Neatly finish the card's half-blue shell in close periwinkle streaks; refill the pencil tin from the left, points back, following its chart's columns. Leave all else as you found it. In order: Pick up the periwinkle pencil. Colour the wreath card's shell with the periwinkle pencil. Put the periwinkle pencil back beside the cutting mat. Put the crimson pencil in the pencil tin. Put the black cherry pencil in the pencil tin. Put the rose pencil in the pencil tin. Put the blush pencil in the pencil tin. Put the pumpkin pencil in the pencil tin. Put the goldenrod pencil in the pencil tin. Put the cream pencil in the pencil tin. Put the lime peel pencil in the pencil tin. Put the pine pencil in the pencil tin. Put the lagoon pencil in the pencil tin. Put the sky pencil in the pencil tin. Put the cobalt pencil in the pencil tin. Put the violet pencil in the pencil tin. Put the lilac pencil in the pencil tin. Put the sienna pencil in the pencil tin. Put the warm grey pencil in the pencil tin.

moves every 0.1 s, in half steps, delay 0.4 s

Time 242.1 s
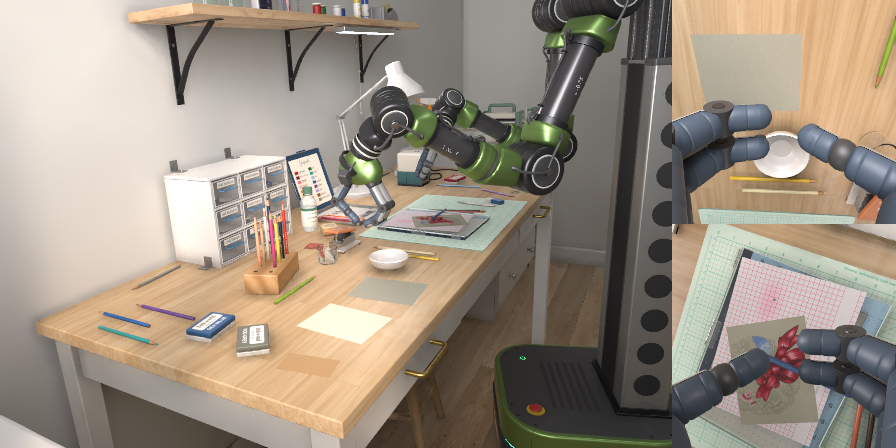C516 R555581621459591490507514599017t500482629i512517630m488516630e658567647 L510579507500600500414500551017t500518629i512484631m488484631e599558525

hold
R503504500 L503502500
R501518501e497518500 L501516501e497516500
R501536501e497536500 L501536501e499536501
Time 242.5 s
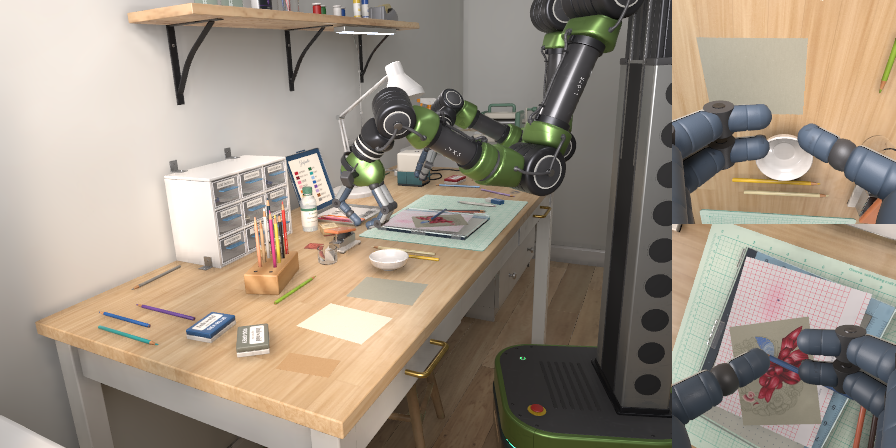C516 R554581621460591490507514599017t500482629i512517630m488516630e658567647 L509579507500600500414500551017t500518629i512484631m488484631e599558525

R501552501e500552500 L501552501e500552500
R501560501e500556500 L501560501e501556501
R501562501e503556500 L501560501e501556501
R503554500e500554500 L501552501e500554500
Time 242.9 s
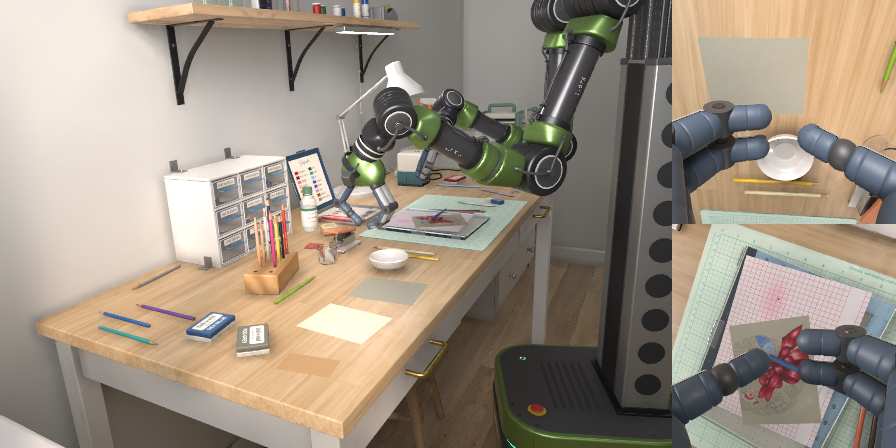C516 R555583621459591490507514599017t500482629i512517630m488516630e658569647 L510580507500600500414500551017t500518629i512484631m488484631e599560525

R503536500e494548500 L501536501e496546498
hold
R501504501
R501500501 L503498500
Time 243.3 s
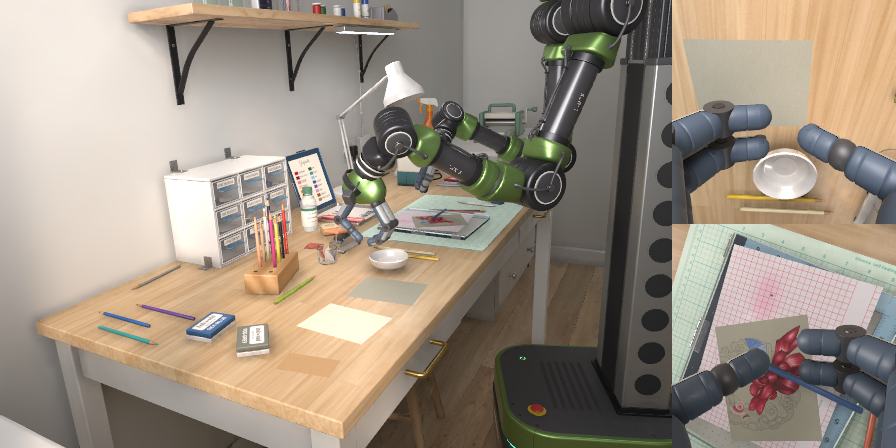C516 R554593621459591490507514599017t500482629i512517630m488516630e658578647 L510590507500600500414500551017t500518629i512484631m488484631e599570525

hold
hold
R500494489501502499500
R496490473502502496500
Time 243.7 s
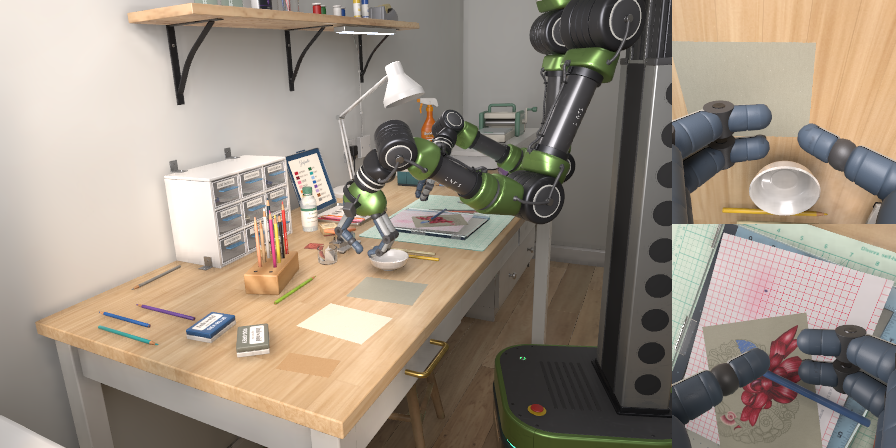C516 R555596621460591490507514599017t500482629i512517630m488516630e658582647 L510594507500600500414500551017t500518629i512484631m488484631e599573525

R490492440504506490500
R483500409509510483500
R475512378513518473500
R465520356516522468500
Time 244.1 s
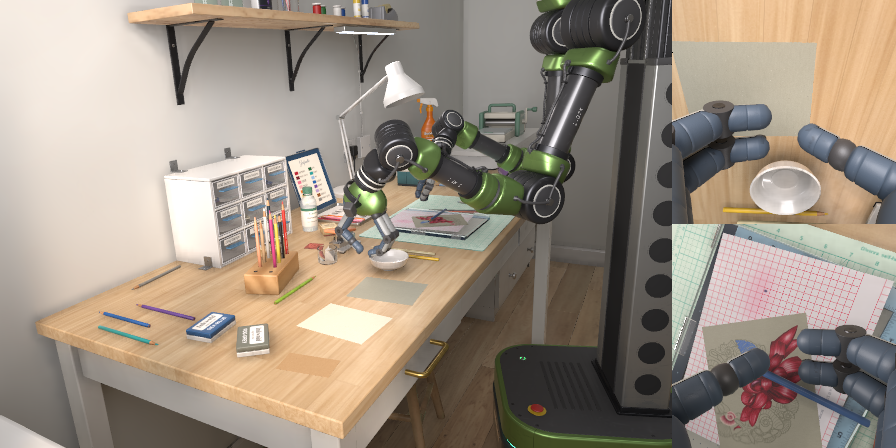C516 R555596620460591490507514599017t500482629i512517630m488516630e657582647 L510594507500600500414500551017t500518629i512484631m488484631e599573525

R460524342518528464500
R459524338518532464500
R463520334512536466500
R470516335506536472500
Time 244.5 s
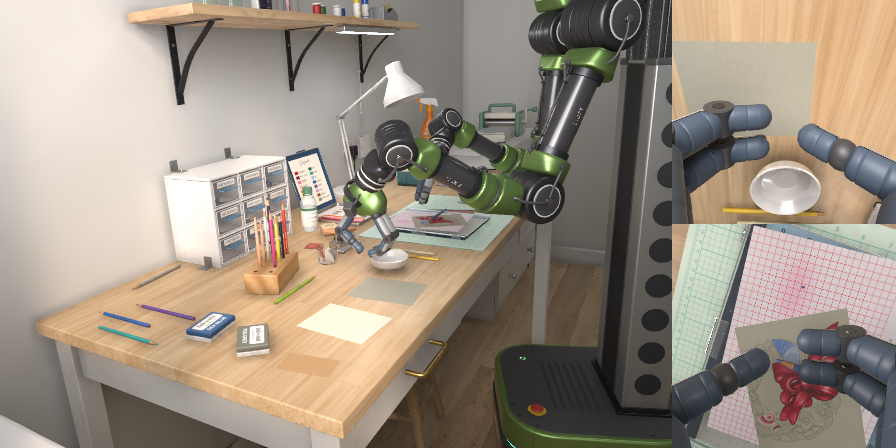C516 R551597606470595498515507599017t500482629i512517630m488516630e644581644 L510594507500600500414500551017t500518629i512484631m488484631e599573525

R480510340498532477500
R488508348493528484500
R496508371492522488500
R503510395493514493500
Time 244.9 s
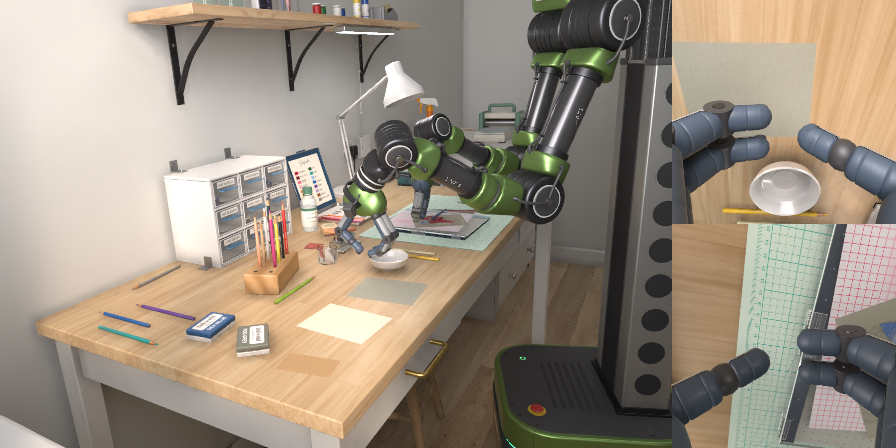C516 R545601579491599511533492594017t500482629i512517630m488516630e624574628 L510594507500600500414500551017t500518629i512484631m488484631e599573525

R505514429493508496500
R504514458
R503512480
hold
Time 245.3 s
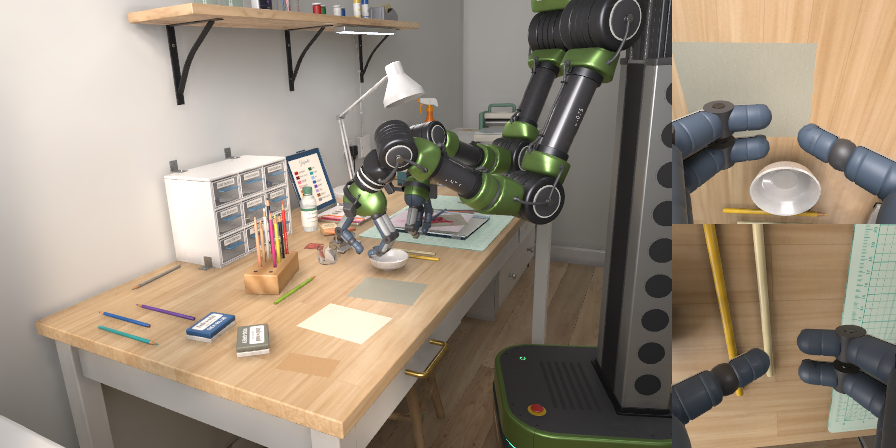C516 R543603554503599510546490588017t500482629i512517630m488516630e616566615 L510594507500600500414500551017t500518629i512484631m488484631e599573525

hold
hold
R500498503500502500500
hold
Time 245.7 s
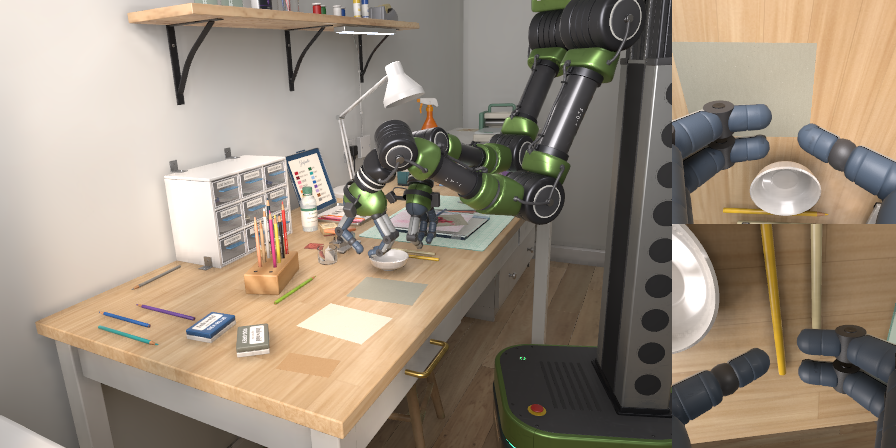C516 R544605546504600508548491587017t500482629i512517630m488516630e615564612 L510594507500600500414500551017t500518629i512484631m488484631e599573525

hold
hold
hold
R503510500
